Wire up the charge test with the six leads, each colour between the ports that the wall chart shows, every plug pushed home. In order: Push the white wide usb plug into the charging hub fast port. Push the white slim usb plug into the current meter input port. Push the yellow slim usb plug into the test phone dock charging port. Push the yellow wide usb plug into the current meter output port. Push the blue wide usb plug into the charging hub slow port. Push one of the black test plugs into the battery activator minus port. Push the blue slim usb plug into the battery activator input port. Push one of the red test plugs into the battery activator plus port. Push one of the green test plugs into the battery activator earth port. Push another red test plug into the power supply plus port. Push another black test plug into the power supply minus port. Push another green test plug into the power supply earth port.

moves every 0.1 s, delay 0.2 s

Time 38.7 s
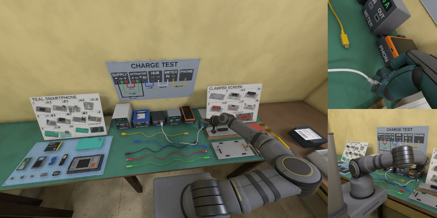C544 R565665367500600500438500579003t512532604i519546605m506548605e595595275 E494544

R499507501m500491496
hold
hold
hold
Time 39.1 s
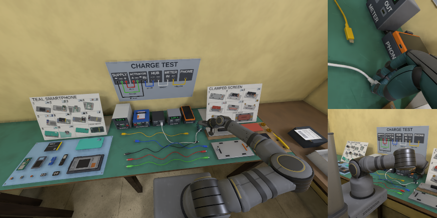C544 R564670368500600500438500579003t513532604i520547606m504547605e595596277 E494544

hold
R500499501t502512496i499493498m500495498
R500498501t500501500i500499500m500499500
Rt500499500i500501500m500501500
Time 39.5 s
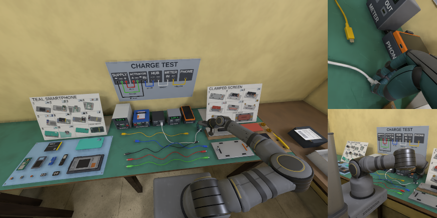C544 R564670368500600500438500579003t513532604i520547606m505548605e595596277 E494544

Rt500499500i499502500m500502500
Rt500499499i499502499m500502499
Rt500498500i500503500m500503500
Rt500492500i500509500m500508500
